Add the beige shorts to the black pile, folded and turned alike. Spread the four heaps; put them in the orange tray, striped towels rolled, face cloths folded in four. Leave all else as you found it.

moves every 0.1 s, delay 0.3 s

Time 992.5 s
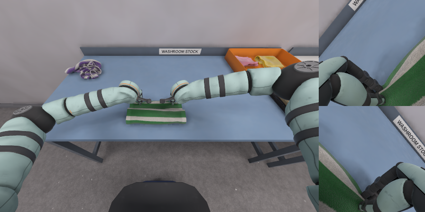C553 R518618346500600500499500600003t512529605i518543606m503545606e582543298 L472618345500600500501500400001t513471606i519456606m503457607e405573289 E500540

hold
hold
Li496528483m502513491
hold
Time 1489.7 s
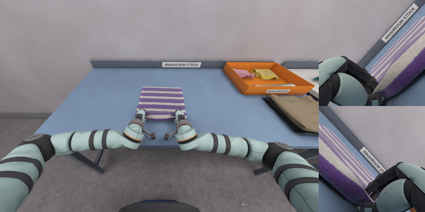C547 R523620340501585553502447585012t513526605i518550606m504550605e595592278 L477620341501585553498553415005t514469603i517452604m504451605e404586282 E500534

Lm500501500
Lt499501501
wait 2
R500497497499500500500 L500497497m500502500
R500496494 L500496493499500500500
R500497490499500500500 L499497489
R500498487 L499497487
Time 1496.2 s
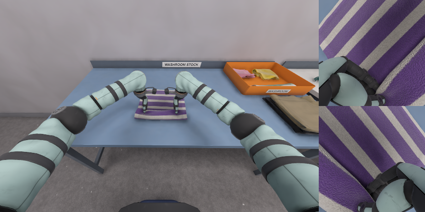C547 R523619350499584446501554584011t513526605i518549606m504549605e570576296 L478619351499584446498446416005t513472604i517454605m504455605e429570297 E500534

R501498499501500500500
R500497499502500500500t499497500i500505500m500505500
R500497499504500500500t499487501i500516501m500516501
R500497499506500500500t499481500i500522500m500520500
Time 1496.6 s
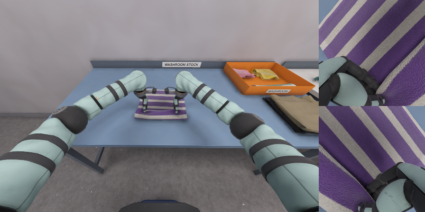C547 R523619350499584445501555584011t513526605i518549606m504549605e570576296 L478619351499584446498446416005t513472604i517454605m504455605e430570297 E500534

R500497499507500500500t500483500i500519500m500517500
R500496499508500500500t500489499i500511499m500511499
R500494499510500500500
R500493499512500500500
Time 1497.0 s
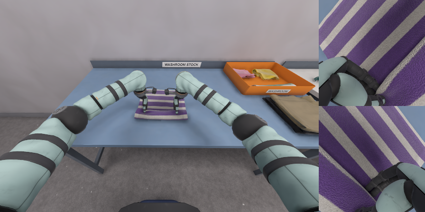C547 R523618351499587452501549587040t512513605i518566606m503565606e572577295 L478619351499584446498446416005t513472604i517454605m504455605e430570297 E500534

R500493498513501500500
R500492497514500499500
R500491496515500499500
R500488495513500500500
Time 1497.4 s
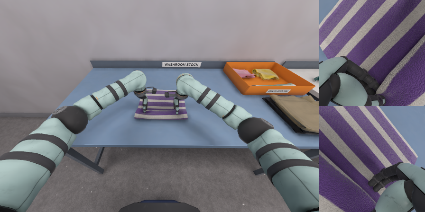C547 R523617351499594467502533594054t512506605i518573606m503572605e577579293 L478619351499584446498446416005t513472604i517454605m504455605e430570297 E500534

R500486494511500500500
R499485494510500500500
R500487493510500500500
R500490490512500499500
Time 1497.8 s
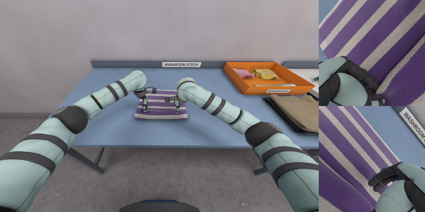C547 R524613350500599487502513599055t512506605i518573606m503573605e583581290 L478619351499584446498446416005t513472604i517454605m504455605e429570298 E500534

R500493487514500499500
R500495486514500500500
R499496485514500500500
R499499488514500499500
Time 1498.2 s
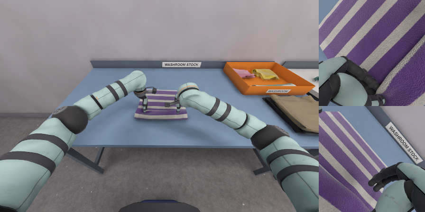C547 R523608348500600506502494600055t512506605i518573606m503573605e587582288 L478619351499584446498446416005t513472604i517454605m504455605e430570297 E500534

R500501491513500499500
R500502492513500500500
R499503492514500500500
R499509491515500499500
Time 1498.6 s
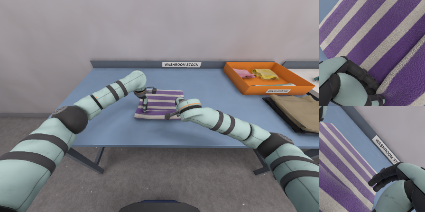C547 R523607343501596527502473596055t512506605i518573605m503573605e591586284 L478619351499584446498446416005t513472604i517454605m504455605e430570298 E500534

R499512491516500500500
R500508494510500500500
R500502497
hold
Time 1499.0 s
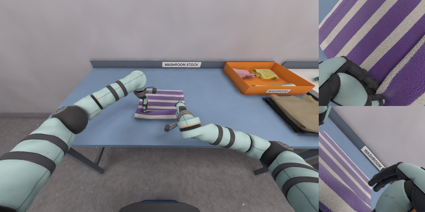C547 R523610340501588548502452588055t512506605i518573605m503573605e594592279 L478619351499584446498446416005t513472604i517454605m504455605e430570298 E500534

hold
R500503500e500497502
R500507501e500497501
R500508501
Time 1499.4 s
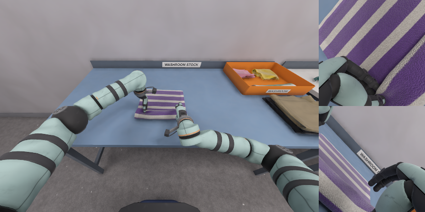C547 R523612340501585553502447585055t512506605i518573605m503573605e595594277 L478619351499584446498446416005t513472604i517454605m504455605e430570298 E500534

R500508501
R500509501
R500508501
R499504500
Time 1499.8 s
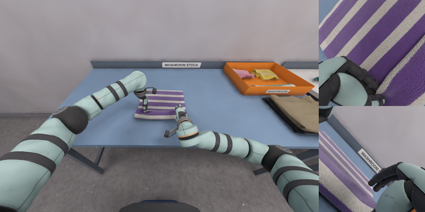C547 R523616341501585553502447585055t512506605i518573605m503573605e595594277 L478619351499584446498446416005t513472604i517454605m504455605e430570298 E500534

hold
hold
hold
R500500501501500500500t501506500i500495500m500494500
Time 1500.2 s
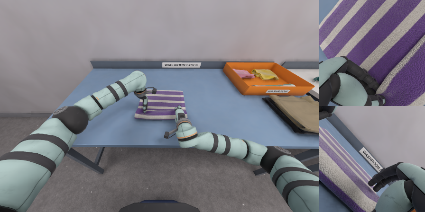C547 R523619341501585553502447585054t512507604i518573605m503573605e594595276 L478619352499584446498446416005t513472604i517454605m504455605e430570298 E500534

R500500502t501512500i500490500m500489500
R500500502t501512500i500489500m500488500
R500499502t500511500i500488500m500488500
R500498501t500501500i500496500m500498500
R500498501t501514497i500490498m500495499
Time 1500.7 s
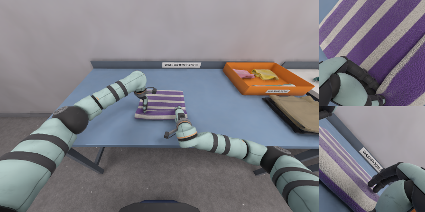C547 R523619342501585553502447585045t512511605i518569606m503568605e594595276 L478619352499584446498446416005t513472604i517454605m504455605e430570298 E500534

R500499501t503529489i499481493m500490496
R499500502t504537482i499475490m500485494
Rt503528485m500487495
R500499501t503522489i500483494m501491498
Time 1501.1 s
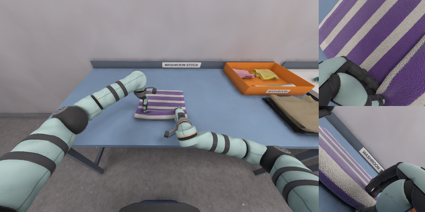C547 R523619343501585553502447585026t513520604i518559605m503559605e594595276 L478619351499584446498446416005t513472604i517454605m504455605e430570298 E500534

R500499502t503518492i501486496m501494499
R500500502t502515494i502488497
R500500501t501511496i501490497m500495499
R500499501t500507498i500493498m500496499
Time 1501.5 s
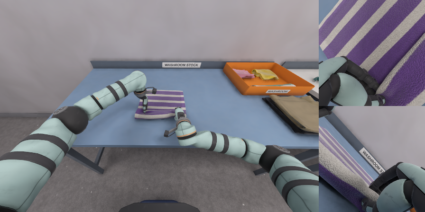C547 R523620344501585553502447585006t513533601i515552603m503551603e594595277 L478619351499584446498446416005t513472604i517454605m504455605e430570298 E500534

Rt500504499i500495499m500498500
Rt499502500i500497500
Rt499501500i500498500m500499500
Rt499500500i500499500
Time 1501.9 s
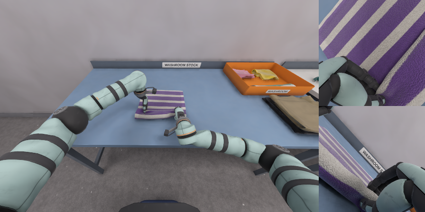C547 R523620345501585553502447585007t514531602i517551604m504551604e594595277 L478619351499584446498446416005t513472604i517454605m504455605e430570298 E500534

Rt499500500m500499500
Rt499500500i500499500
Rt499499500
Ri500499500
Rt499499501i501500500m499500500 Li501500500
L500498499502500500500t499504501i501494501m499494502
L500497499504500500500t499514501i500482501m499481502
Rm500499500 L499497499505500500500t500521500i500477500m500477500
Ri499499500 L499497499506500500500t500519499i499479499m500483499
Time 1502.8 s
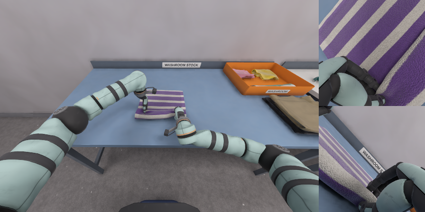C547 R523620345501585553502447585012t513527604i518552605m503551605e594595277 L478619352499584446498446416005t513472604i518454605m504455605e430570298 E500534

L499496500509500500500m500487499
L500494500511500500500i500494499
Rt500501500 L500493499512500499500
L500493498513500499500
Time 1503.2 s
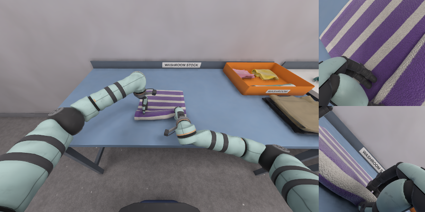C547 R523620345501585553502447585012t513527605i518552605m503551605e594595277 L478619352499589454498454411046t513491605i518431606m503433606e427571297 E500534

L499492497514500500500
L499491496515500500500
L500489495513500499500
L501486494511500499500
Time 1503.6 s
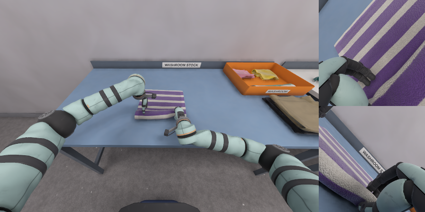C547 R523620345501585553502447585012t513527605i517552605m503551605e594595277 L478616353499596472498472404055t513494604i518427605m503427606e420572295 E500534

L500486494510500500500
L500487493510500500500
L499490491511500500500
L499493488513500500500
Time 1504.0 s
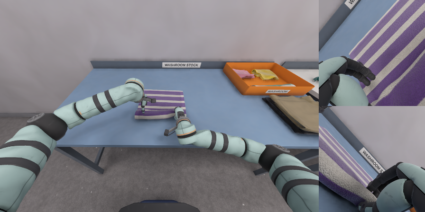C547 R523620345501585553502447585012t513527605i517552605m503551605e594595277 L478612351500600492498492400055t513494604i518427605m503427606e414573293 E500534

L500495486514500500500
L500496486514500500500
L500499489514500500500
L500501491514500500500
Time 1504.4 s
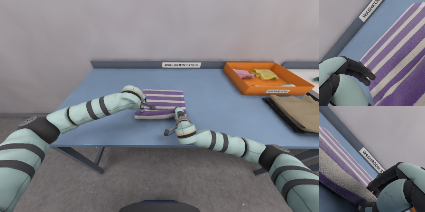C547 R523620345501585553502447585012t513527605i517552605m503551605e594595277 L477608348500599511498511401055t513494604i518427605m503427606e409574290 E500534

L500502492513500499500
L500503493513500499500
L500509492515500500500e497515491
L500512491516500500500e497516490
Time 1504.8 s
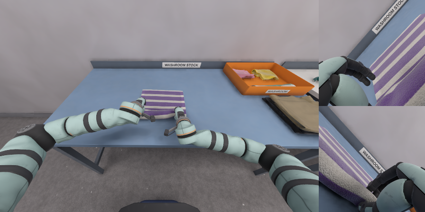C547 R523620345501585553502447585012t513527605i517552605m503551605e594595277 L477608344501595532498532405055t513494604i518427605m503427606e405579287 E500534

L500508494511500500500e499511493
Le500504498
hold
L500499499
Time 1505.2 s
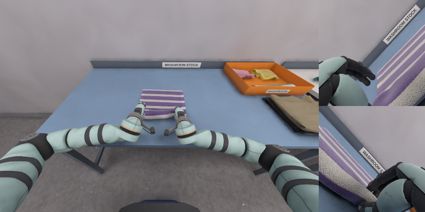C547 R523620345501585553502447585012t513527605i517552605m503551605e594595277 L477612342501586552498552414055t513494604i518427605m503427606e403585282 E500534

L500499499
L500503500
L500507500
L500508500
L500508501
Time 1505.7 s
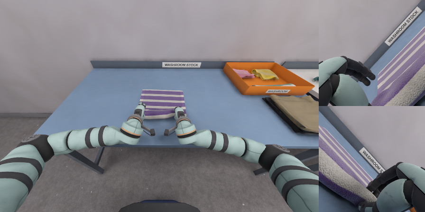C547 R523620345501585553502447585012t513527605i517552605m503551605e594595277 L477612341501585553498553415055t513494604i518427605m503427606e403586282 E500534

L500509501
L500508500
L500504500
hold
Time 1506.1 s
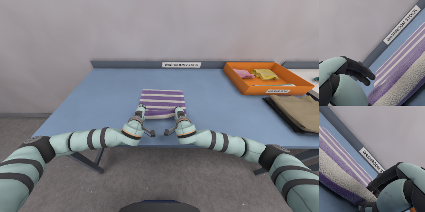C547 R523620345501585553502447585012t513527605i517552605m503551605e594595277 L477616342501585553498553415055t513494604i518427605m503427606e404588281 E500534

hold
L500500501t500496500i500504500m500503499
L500500502t500490500i500509500m500509499
L500500502t500487500i500513500m500512499e501497503
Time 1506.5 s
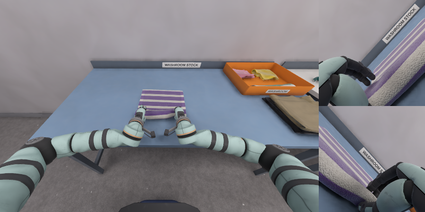C547 R523620345501585553502447585012t513527605i517552605m503551605e594595278 L477619343501585553498553415054t512494604i518427605m503427606e404589281 E500534

Re500496503 L501499501t500488500i500512500m500512500e501496503
L500499501t500490500i500511500m500511500
L500499502t501495499i500504499m500501500
L500499502t502480494i499513496m501506498
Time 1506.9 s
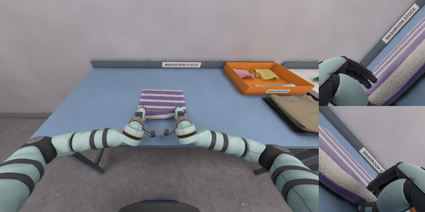C547 R523620345501585553502447585012t513527605i517552605m503551605e594595277 L477619343501585553498553415036t513485604i518437605m503436605e404588281 E500534

L500499501t504467486i499522492m501511496
L500499501t504467484i499522491m501513496
L500499501t503474486
L501500502t502477489i500517494
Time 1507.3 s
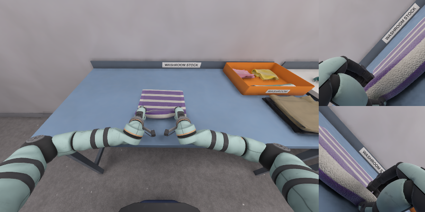C547 R523620345501585553502447585012t513527605i517552605m503551605e594594278 L477620344501585553498553415014t514472602i517447603m504443604e404588281 E500534

L500500502t502483493i502514496m500506499
L500500501t501488495i501511497m500505499
L500500501t500491497i499508498m500504499
Lt499494499i499506499m500503500
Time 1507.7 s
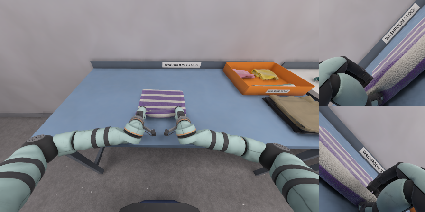C547 R523620345501585553502447585012t513527605i517552605m503551605e594594278 L478620346501585553498553415007t514468602i517449604m504448604e405588282 E500534

L500499500t499496499i500504499m500502500
Lt499498500i500504499
Lt499498500i500503500
Lt499499500m500502500
Lt499499500i500502500m500501500
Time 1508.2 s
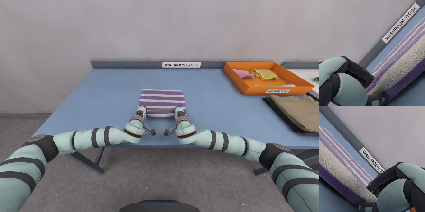C547 R523620345501585553502447585012t513527605i517552605m503551605e594594278 L478620346501585553498553415010t514471603i518449605m504448605e405587282 E500534

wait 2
R500498497499500500500 L500498496499500500500t499499500
R500497493498500500500 L500497493498500500500
R500497489 L499497490t499499500
R500498486m500498500 L499498486
R499498485 L500498485
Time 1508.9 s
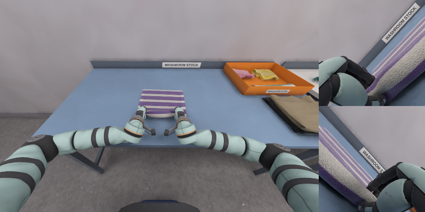C547 R523620345501585553502447585012t513527605i517552605m503551605e594594278 L478620346501585553498553415012t514473604i518448606m504448606e405587282 E500534

R499498485 L500499485e498503497
R500499485t500502500 L500499485e498502497
R500499485i500498500 L500498485e498504496
R500499485t500502499 L500498485e498505495
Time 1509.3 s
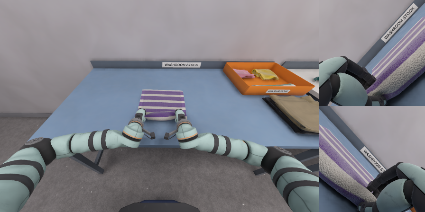C547 R523619339501586552502448586012t513527605i517552605m503551606e595596275 L477619340501586552498552414013t514474605i518449606m504448606e403589280 E500534

R499499485t500503499 L499499485e498506495
R499498485m501498499 L499499485e499505495
R500499486 L500499486e499505495
R500499491 L500499491e500503498
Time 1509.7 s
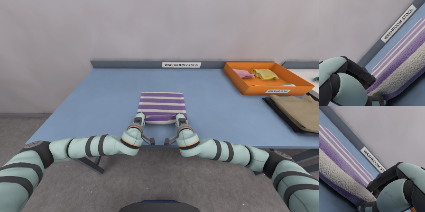C547 R523619333501586552502448586012t513527605i517551606m503550606e595599273 L477619334501586552498552414013t514474605i518449606m504448606e402591278 E500534

Rm500498500 L500499496
hold
hold
R500497501495500500500 L500497502495500500500
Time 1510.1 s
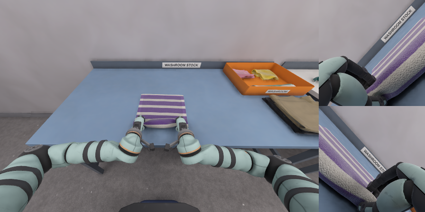C547 R523619328501586552502448586011t513527605i517551606m504550605e596601271 L477619329501586552498552414013t514474605i518449606m504448606e402593276 E500534

R500495503490500500500e497493508 L500495504490500500500
R500495505488500500500 L500495505488500500500
R500495506488500500500 L500495505488500500500
R500495505488500501500 L500494505488500500500
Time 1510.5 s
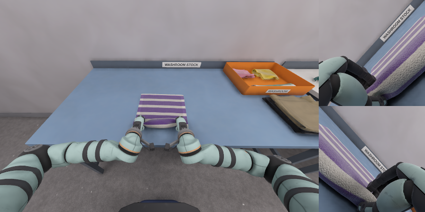C547 R523619328501587549502451587011t513527605i517551606m504549606e595601271 L477619329501587549498549413013t514474605i518449606m504448606e402593276 E500534

R500494505488500501500 L501494505488500501500
R500494505488500500500 L501494505488500501500
R501493506488500500500 L500493506489500500500e504487510
R500493507489500500500 L500493507489500500500
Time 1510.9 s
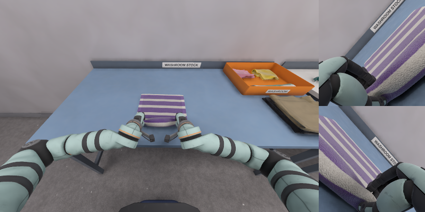C547 R523618330501595532502468595011t513527605i517551606m504549606e594598274 L477618331501595532498532405013t514474605i518449606m504448605e403589279 E500534

R500494507489500500500 L500494507489500500500
R500494507489500501500e495488512 L500493507489500500500
R500493507489500501500 L500494507488500500500
R501495509488500500500 L501495509487500501500
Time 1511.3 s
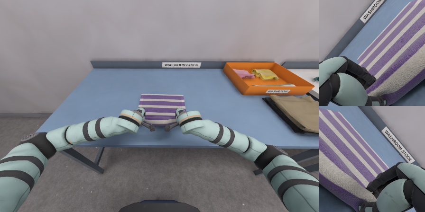C547 R523616333500599514502486599011t513527605i517551606m504549606e591596278 L477616334500599514498514401013t514474605i518449606m504448605e405584284 E500534

R501497512486500500500 L500496512487500501500
R500497513485500500500 L500496513486500500500
R500496512487500500500 L500496511487500500500
R500496506493500500500 L500497506492500500500
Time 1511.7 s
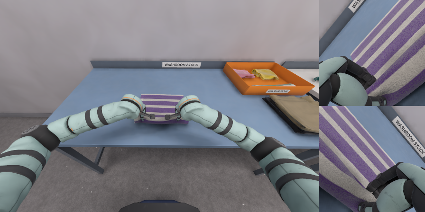C547 R523614336500600496502504600011t513527605i517551606m504549606e588590283 L477614337500600496498496400013t513474605i518449606m504448605e408580288 E500534

hold
R501498498500500500500
hold
hold
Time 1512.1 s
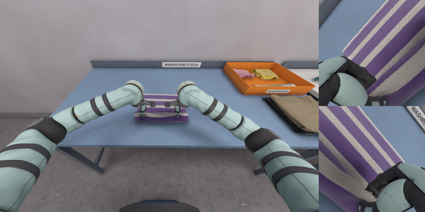C547 R523614340500597478502522597010t513527605i517551606m504549606e584585288 L477614341500597477498477403013t513474605i518450606m504448605e412576291 E500534

R500499500 L500499500
R500499503497500500500 L500500503497500500500
R500500506493500500500 L500500506493500500500
R500500508492500500500 L500500508492500500500
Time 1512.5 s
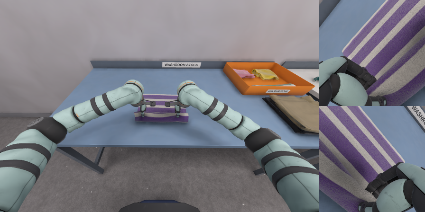C547 R523613340500597477502523597010t513527605i517551606m504549606e584585288 L477613341500597478498478403013t513474605i518450606m504448605e412576291 E500534

R500500508492500501500 L500500508492500500500
R500500508492500501500 L501500508492500500500
R500500507492500500500 L500500508492500500500
R500501508493500500500 L500501507493500501500
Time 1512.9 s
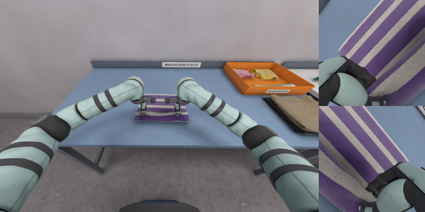C547 R523614343500595469502531595010t513527605i517551606m504549606e581584290 L477614344499595469498469405013t513474605i518450606m504448605e415574293 E500534

R500502508494500500500 L500502508494500501500
R500503508494500500500 L500503508494500500500
R501503508494500500500 L500503508494500500500
R500503506496500500500 L500503506496500500500
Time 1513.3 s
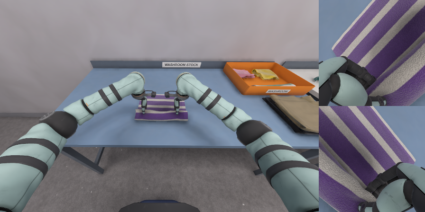C547 R523615346499590457502543590010t513527605i517551606m504549606e576581293 L477615347499590457498457410013t513474605i518450606m504448605e421573295 E500534

R500503504498500500500 L501503503498500500500
R500502503498500500500 L500502503498500500500
R500502502 L500502503498500500500
R500501501 L500501501
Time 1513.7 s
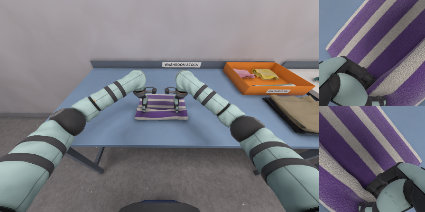C547 R523617350499586449501551586011t513527605i517551606m504549606e571579295 L478617351499586449498449414013t513474605i518450606m504448605e428572297 E500534

R500499499500500500500
R500498499
hold
hold
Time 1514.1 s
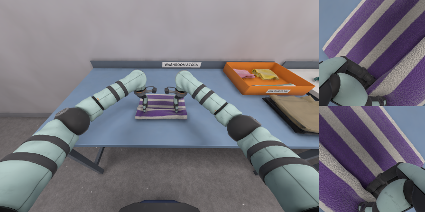C547 R523619351499585447501553585011t513527605i517551606m504549606e568578295 L478619352499585447498447415013t513474605i518450606m504448605e431571297 E500534

R500499500 L500499501
R500499502499500500500 L500499503499500500500
R501499503 L500499503
R500499502499500500500 L500499502499500500500
